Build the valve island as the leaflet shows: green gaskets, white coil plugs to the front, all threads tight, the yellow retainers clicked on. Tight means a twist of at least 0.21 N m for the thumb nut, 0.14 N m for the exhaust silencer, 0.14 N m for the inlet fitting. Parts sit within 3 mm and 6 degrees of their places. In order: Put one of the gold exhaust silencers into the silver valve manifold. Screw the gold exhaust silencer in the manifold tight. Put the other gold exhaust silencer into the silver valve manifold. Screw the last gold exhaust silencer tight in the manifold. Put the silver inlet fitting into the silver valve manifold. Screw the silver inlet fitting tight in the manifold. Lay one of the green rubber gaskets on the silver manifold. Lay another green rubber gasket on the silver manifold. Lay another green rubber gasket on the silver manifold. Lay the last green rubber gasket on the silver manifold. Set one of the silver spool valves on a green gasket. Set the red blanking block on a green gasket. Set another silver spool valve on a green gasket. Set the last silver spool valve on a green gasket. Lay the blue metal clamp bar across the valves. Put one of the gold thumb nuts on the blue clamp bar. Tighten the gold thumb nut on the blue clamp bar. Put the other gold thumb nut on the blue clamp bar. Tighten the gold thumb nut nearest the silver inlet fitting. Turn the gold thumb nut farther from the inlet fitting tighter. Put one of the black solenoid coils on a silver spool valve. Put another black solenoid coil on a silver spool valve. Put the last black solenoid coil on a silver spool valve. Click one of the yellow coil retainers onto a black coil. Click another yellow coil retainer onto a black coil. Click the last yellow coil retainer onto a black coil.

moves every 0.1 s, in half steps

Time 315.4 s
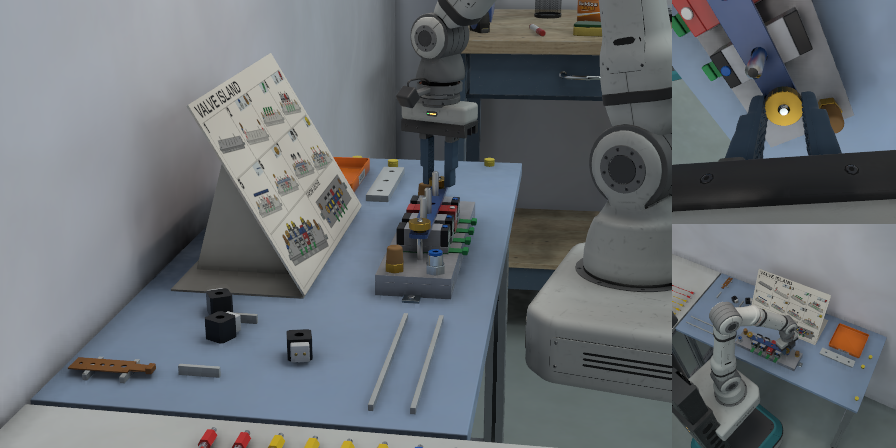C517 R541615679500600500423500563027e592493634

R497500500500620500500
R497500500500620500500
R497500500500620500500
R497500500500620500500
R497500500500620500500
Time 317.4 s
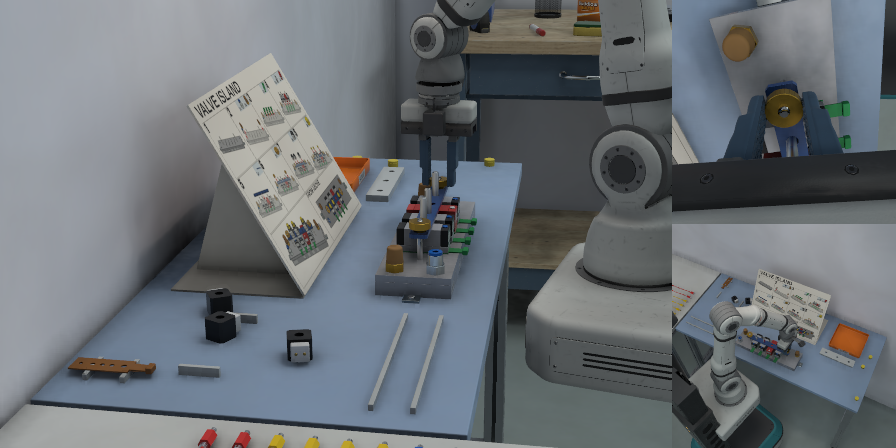C517 R541615679500600500594500465029e592493634

R499500498501544502500
hold
R498500501500506500500
hold
hold
R498500501500502500510
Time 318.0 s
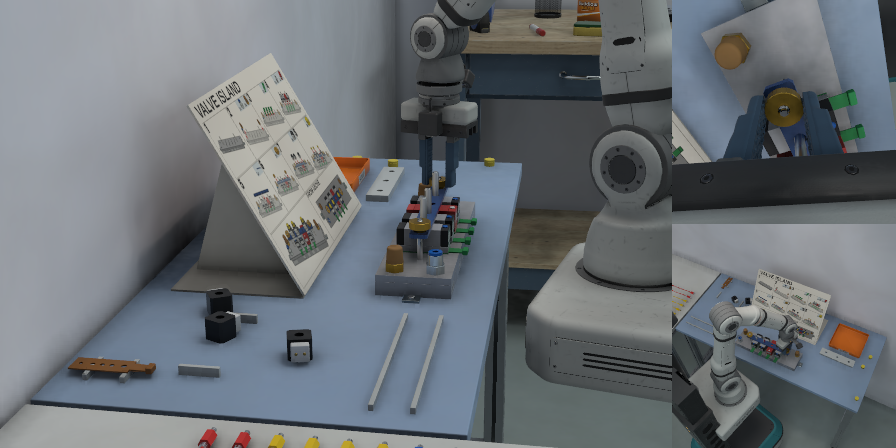C517 R541615679500600500588500453029e592493634

R498500501500502500506
hold
hold
R502488499
R502470499
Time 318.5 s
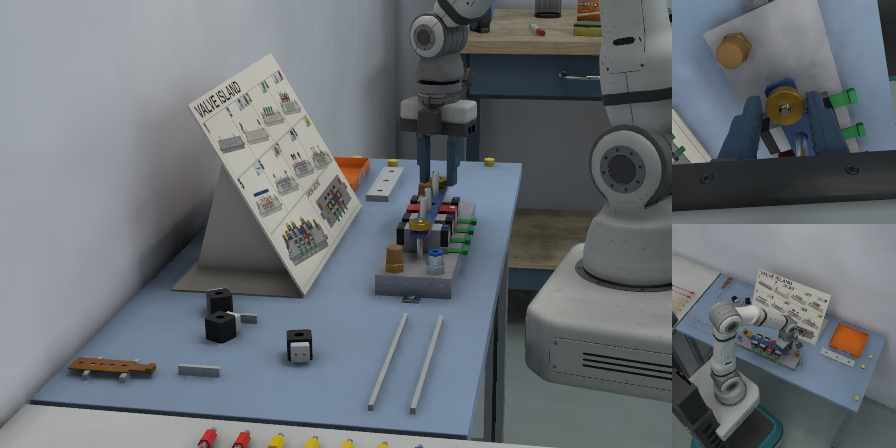C517 R541614679500600500588500452035e592493634

R497458492501496502507
R491458479501486502500
R484466459503474500500
R475472441506460501500
R469476423507448500500
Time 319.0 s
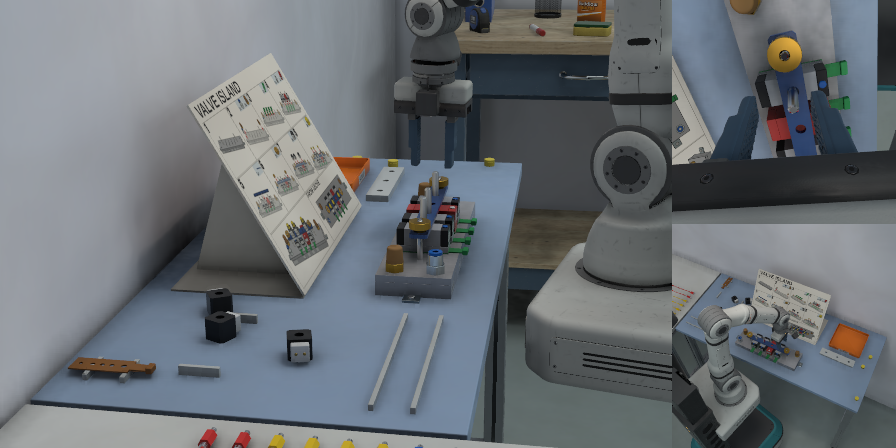C517 R537605669499600503596502472042e600492627

R462480411507436500500
R457482404509428498500
R455486401510422497500
R453488402512418496500
R452492406512416496500
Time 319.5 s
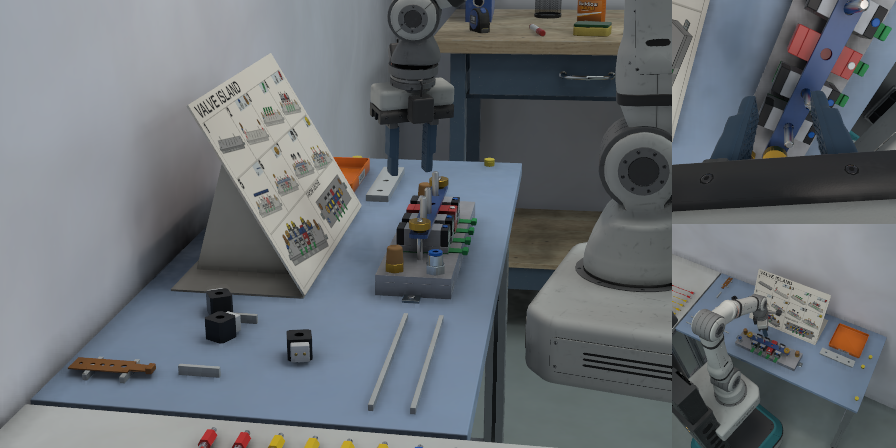C517 R526601645497599512593499536042e604492623

R452494413511414494500
R451496419511414492500
R450498425514416489500
R450500430514416489500
R450500435515416486500
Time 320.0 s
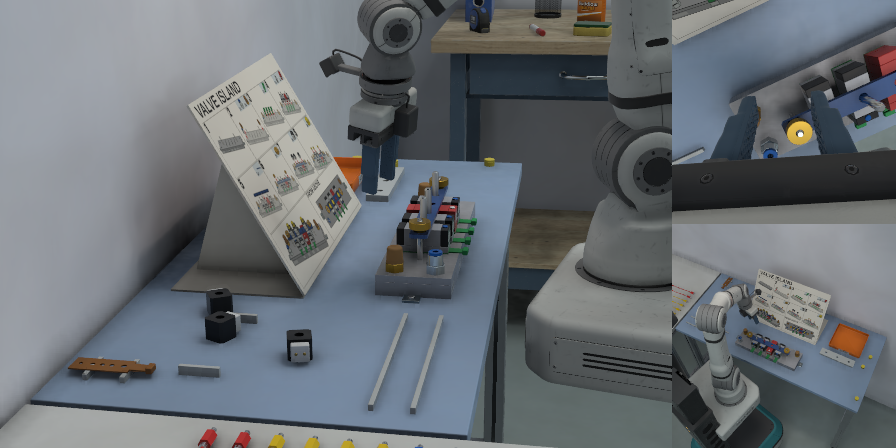C517 R514600626493598521543484589042e597492622

R450502440515416486500
R446504445515418484500
R447506450517420482500
R445506454518420481500
R443508458517418480500
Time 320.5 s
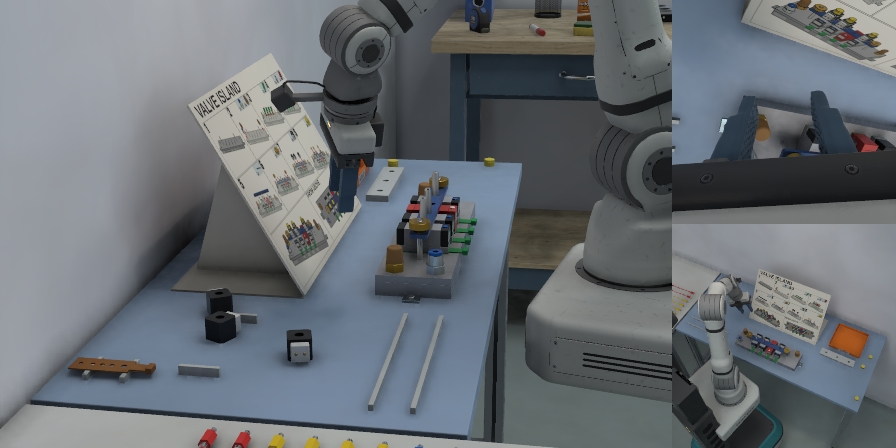C517 R500601613490595530472469591042e583494617

R439510463519420478500
R437512467519422478500
R437514470519422475500
R437516473519424475500
R435520477521426474500
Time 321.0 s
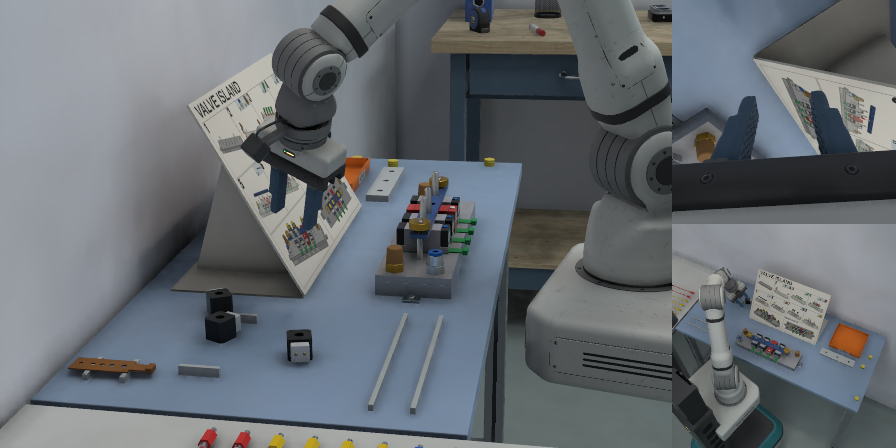C517 R484604605487592538416470545042e567500609

R433522478521428474500
R430526480519430473500
R427532483518432471500
R429540486519436473500
R436550488519442475500
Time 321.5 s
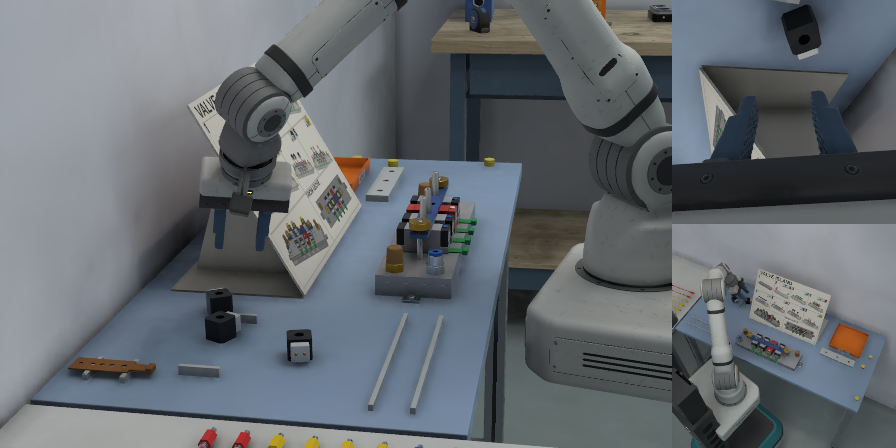C517 R467613600485588545402491485042e551510602

R448554491514456482500
R465552494509472488500
R483540498504486495500
R496520498
R500504500500498500500
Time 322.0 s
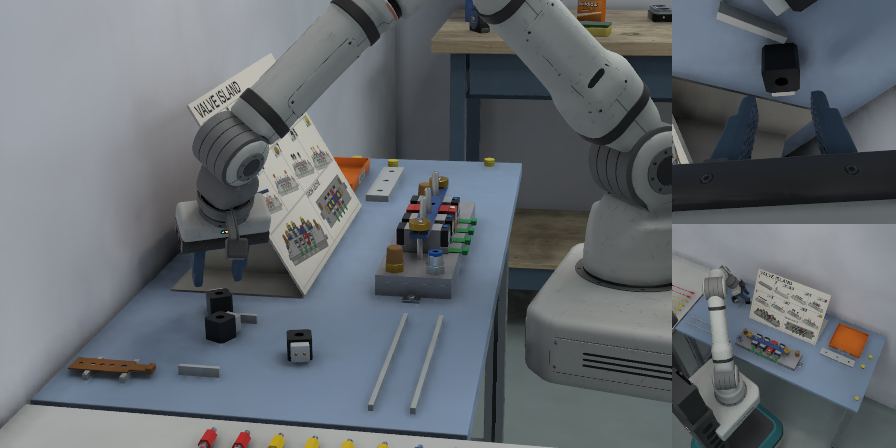C517 R460622599483587547405500467042e541518598

hold
hold
R500514503
R500528503500502500500
R501540502
